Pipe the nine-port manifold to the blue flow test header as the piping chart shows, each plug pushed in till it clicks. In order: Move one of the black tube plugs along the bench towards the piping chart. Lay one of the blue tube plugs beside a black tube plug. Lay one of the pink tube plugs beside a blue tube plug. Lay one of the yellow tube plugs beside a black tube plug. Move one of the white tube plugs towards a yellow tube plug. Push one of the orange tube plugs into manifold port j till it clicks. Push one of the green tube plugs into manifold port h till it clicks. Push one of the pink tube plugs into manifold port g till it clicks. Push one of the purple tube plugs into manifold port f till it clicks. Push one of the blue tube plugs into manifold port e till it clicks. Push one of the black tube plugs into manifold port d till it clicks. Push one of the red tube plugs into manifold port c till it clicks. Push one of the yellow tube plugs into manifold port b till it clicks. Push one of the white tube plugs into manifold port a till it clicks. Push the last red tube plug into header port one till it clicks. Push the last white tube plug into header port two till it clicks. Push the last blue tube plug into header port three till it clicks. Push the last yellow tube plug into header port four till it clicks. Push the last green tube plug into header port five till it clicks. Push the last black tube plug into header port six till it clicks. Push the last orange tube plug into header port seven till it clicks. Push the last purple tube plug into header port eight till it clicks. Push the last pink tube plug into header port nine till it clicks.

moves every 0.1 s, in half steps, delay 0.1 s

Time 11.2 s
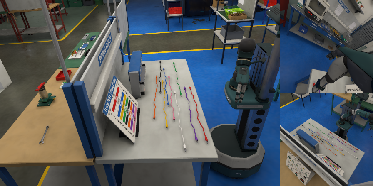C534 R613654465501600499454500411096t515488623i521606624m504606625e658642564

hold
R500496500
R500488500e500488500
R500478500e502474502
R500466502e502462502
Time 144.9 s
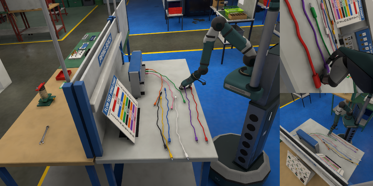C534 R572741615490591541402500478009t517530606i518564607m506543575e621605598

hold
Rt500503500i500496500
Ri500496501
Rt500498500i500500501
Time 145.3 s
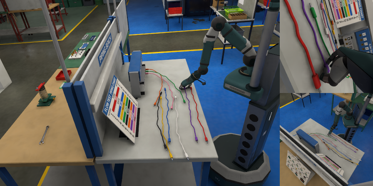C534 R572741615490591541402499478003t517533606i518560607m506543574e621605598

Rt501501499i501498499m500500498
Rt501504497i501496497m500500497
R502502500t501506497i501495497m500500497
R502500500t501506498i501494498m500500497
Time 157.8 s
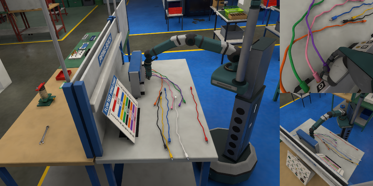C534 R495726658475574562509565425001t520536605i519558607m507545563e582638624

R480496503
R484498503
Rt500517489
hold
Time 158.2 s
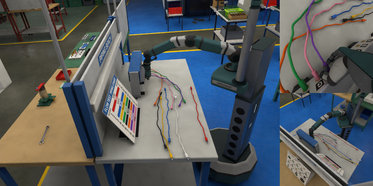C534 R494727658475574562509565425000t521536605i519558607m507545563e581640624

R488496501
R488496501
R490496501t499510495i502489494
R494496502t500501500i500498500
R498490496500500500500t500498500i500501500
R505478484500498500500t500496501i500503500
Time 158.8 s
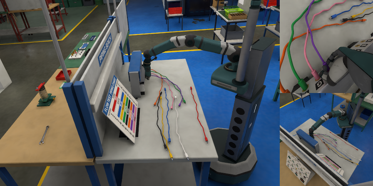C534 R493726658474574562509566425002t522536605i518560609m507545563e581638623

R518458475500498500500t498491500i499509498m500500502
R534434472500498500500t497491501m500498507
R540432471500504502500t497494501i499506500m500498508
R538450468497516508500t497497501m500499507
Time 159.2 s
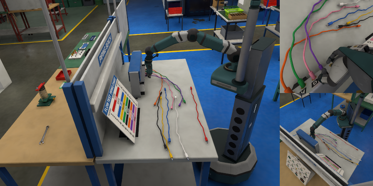C534 R499714653473574562508566425014t519527606i518568607m507543569e587624620

R534474468497526514500m500500505
R530490468495532516500
R526498468495532516500
R524500468493532516500m500500501
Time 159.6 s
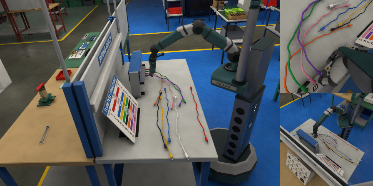C534 R506711646478573565485563424016t518526607i517569608m507543573e594612616

R524500468493530518500
R526500468491530517500
R526500470491530517500
R524500470489530517500
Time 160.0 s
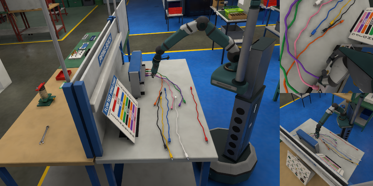C534 R511711640483574565461555426016t517525607i517569608m507543574e599605613

R526498470489530517500
R526498472487528517500
R526500474487528517500
R526500474485528517500
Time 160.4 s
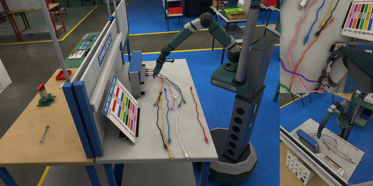C534 R517711634487578561439542433016t517525607i517569608m507543574e605600611

R528500474485528517500
R528498474485526517500
R528498476483526517500
R528498476483526517500
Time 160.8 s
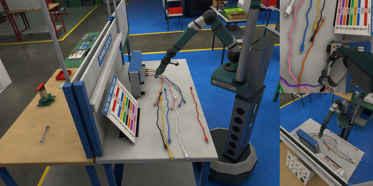C534 R522711628488583554423527443016t517525607i517569608m507543574e610596609

R528502476483526517500
R530506478481526517500
R529522480481524517500
R527548482483522517500
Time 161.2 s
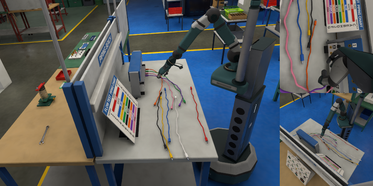C534 R528713623487588545411509456016t517525607i517569608m507543574e613593608

R521570485485518513500
R513576491491510507500
R504568494496504502500
R502554498
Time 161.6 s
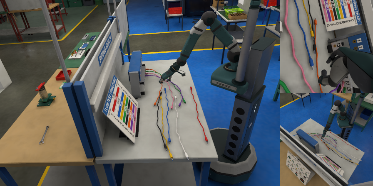C534 R531728621485591539407500463016t517525607i517569608m507543574e604600609

R500534500
R502516500
hold
hold
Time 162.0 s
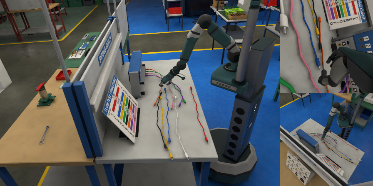C534 R531733621485591539407500463016t517525607i517569608m507543574e601603609

hold
R497510486494502500500t500502500i500499500
R496520472490504497500t500507498i501494498m500500498
R498528474490504497500t500502499i500498499m499500500
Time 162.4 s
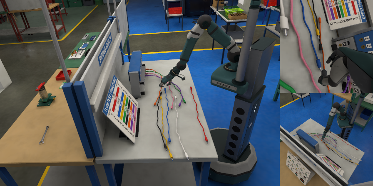C534 R531735618486592536406500465013t517528606i518567607m507543574e600604608

R499530482494504500500t501507497i501493497m500500498
R501526492496502500500t500499500i500499500m500500501
R500520496t500504499i501494499m500500498
R500514498t500498501i500500501m500500501
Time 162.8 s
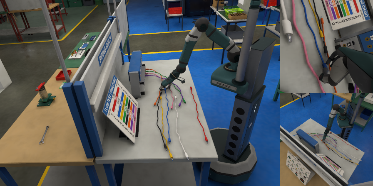C534 R531740616488593534406500467007t518531605i518563606m506543573e596608608

R500508500t500498502i499503502m500500502
R500504500t500497502
Rt500497502
Rt500497501
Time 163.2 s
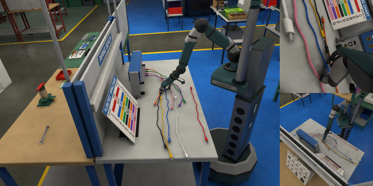C534 R531741616488593534406500467008t517530606i518564607m506543574e595609608

Ri499502502
Rt500503501i500497502
Ri500496501
Rt501504500i501495501
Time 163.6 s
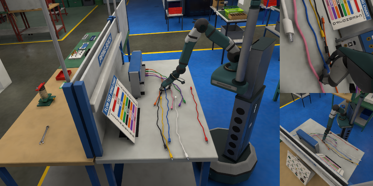C534 R531741616487593534406499467007t517531607i518562608m506543575e596608608

Rt501504499i501495500
Ri501495500
Rt501500499i500498499m500500499
Rt501503498i501496498m500500497
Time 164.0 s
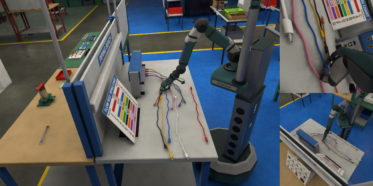C534 R531741616487593534406499467004t517532607i519559608m506543574e596609608

R502504502t501507497i501493497
Rt501507497m500500497
Rm500500497
Rt501507497i501494498m500500497
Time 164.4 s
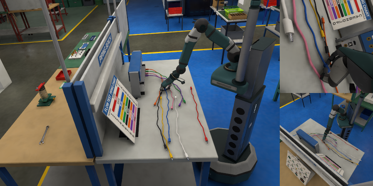C534 R531741616488593534406499467002t517533606i519558607m506543570e596609608

Rm500500497
R500502500m500500497
hold
Ri501493497m500500497
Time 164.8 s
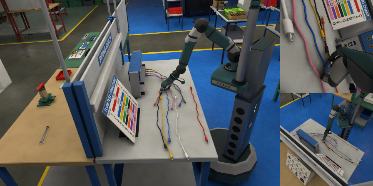C534 R531741616488593534406499467002t517534606i519558607m506543567e596609608

R500498502t501509495i501491496
R500480502t503515492i503486493m500501498
R500456502t503518490i504484491
R500426506502500500500t502514493i503488493m500501498
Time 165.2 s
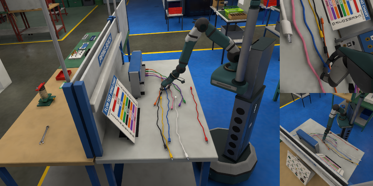C534 R531737616488593534406500467002t517534606i519557607m506544564e598605608

R499408514502500498500t501509496i502492496m500501498
R492404532504500496500t501510495i502491495
R488412553507502492500t502512494i502489494
R483434577509502491500
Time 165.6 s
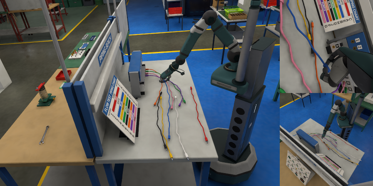C534 R529718622490592537406503467002t517534606i518557607m506545562e611595608

R484456593511502489500t502510495i502491495
R485478603511502489500t502512494i502489494
R491492608511502487500t502514492i503487492
R495498612511502487500t502516491i503486491
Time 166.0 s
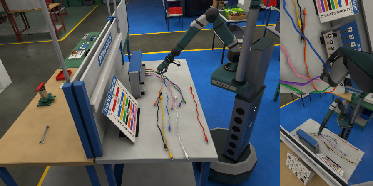C534 R527712642498590544406514469002t517534606i518557607m506545562e612595615

R499500612511498485500t503518489i504484490
R499502600513490481500t503520488i504482488
R498502586513482479500
R496502558511476479500
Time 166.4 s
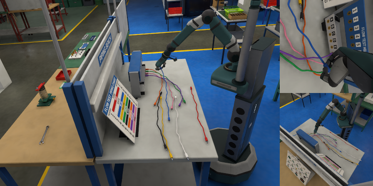C534 R526712663507585552411529465002t517534606i519557607m506545562e609600623

R494502532509472479500
R489502507509470481500t503518490i504484490
R487502491507470482500t503518489i504483489
R487502479507468484500t502515492i503486492
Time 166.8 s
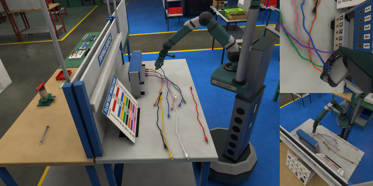C534 R524712666507581559425543450002t518534606i519557607m506545562e605603624

R488502473507468484500t501511494i502490494m500501499
R486502467505466486500t501508496i502492496
R484504463505466486500
R486504463505468486500m500499501
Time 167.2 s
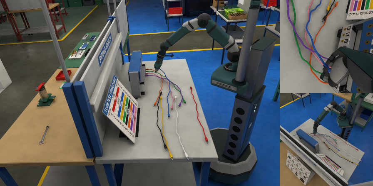C534 R521712660500577563444553436003t517534606i519557608m506546562e602605622

R487502461503466486500
R487500461503466486500
R489502461503466486500
R489504461503466486500
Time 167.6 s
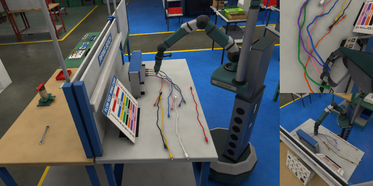C534 R518713652492576565467559427002t517534606i520557608m506545563e599607619

R489504461503466486500
R488502463503466488500
R491504461503466488500
R487512461501466488500
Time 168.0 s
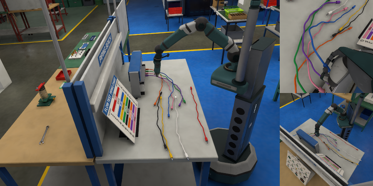C534 R515714644483575563492563423002t517534606i520557608m506545563e596609616

R480522463501466488500
R474540474501474490500
R471554484500482494500t502510495i501490494
R474552492
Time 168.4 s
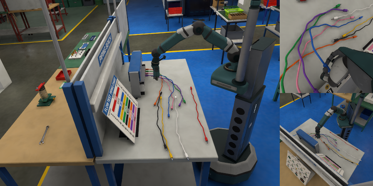C534 R510721638477576560512564424002t517534606i520557608m506545563e590617614

R480538497t503512494i501488493
R490520499t503511495i501489494
Rt502509496i500491495
hold
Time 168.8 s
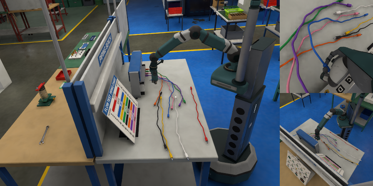C534 R507727637476576560512564424002t517534606i521557607m506545563e587622614

hold
hold
hold
hold
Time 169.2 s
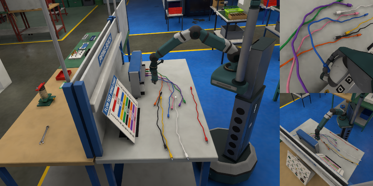C534 R507727637476576560512564424002t518534606i519557607m506545563e587621614

R493498518502502506500
R484498537503504514500
R477498549505504518500
R475500546505504516500t502510495
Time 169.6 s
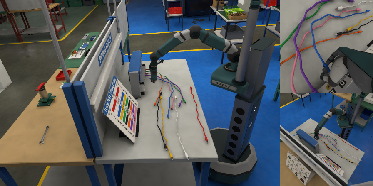C534 R504726644471573562506566425002t518534607i519557607m506545563e587621617

R474500530503504512500
R477498515t502509495
R486498503
Ri502492496
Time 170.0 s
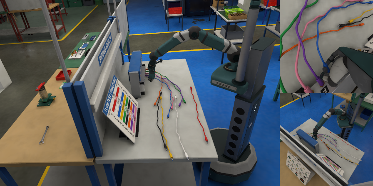C534 R499726648469571563501567426002t519534606i519557607m506545563e586624618

R500500500
hold
hold
R500500500
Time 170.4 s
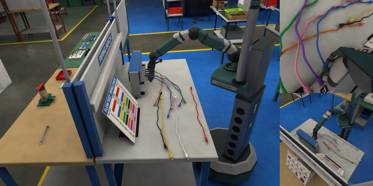C534 R499726648469571563501567426002t519534606i520557608m506545563e586624618

R500500500500496498500
R500500500501490492500
R500500500501486488500
R500500500499486486500
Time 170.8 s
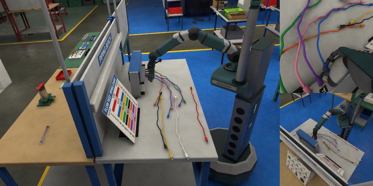C534 R499726648468572562508567426002t519534606i520557608m506545563e585626618

R500500500499490488500
hold
hold
hold
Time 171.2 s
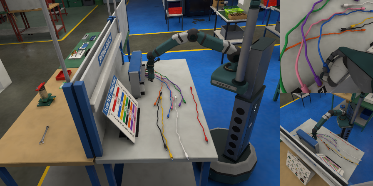C534 R499726648470574560515566426002t519534606i520557608m506545563e584628619

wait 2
R498498502
R494498502
R490500501
R488502499
R488500499
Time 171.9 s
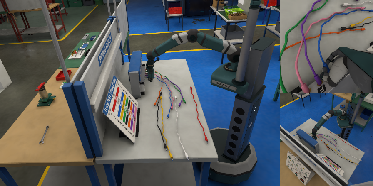C534 R498726648470574560515566426002t519534606i520557608m506545563e583630619

R488498501500500502500
R490498501
Rt500511494i501490494
R496500500t500513494i501488493
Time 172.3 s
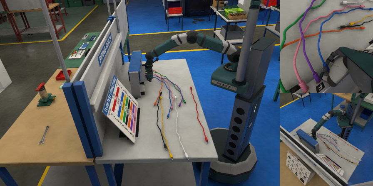C534 R496726648469574560515566426002t520534606i520557608m506545563e583631619

Rt500515493i502486492
Rt500516491i501484490
Rt500518489i502483488
hold
